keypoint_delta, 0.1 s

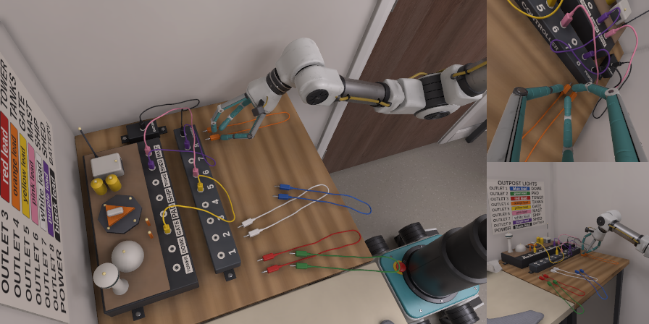R -24 764 546, -62 78 -10, -53 -32 79, 20, tips 0 -17 199, 14 8 199, -14 8 200. Base. Camera 802, 4 86 51, 100 -5 0

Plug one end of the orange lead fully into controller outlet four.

R498505503502501496497498503t500500500i500500500m500500499 B500500500
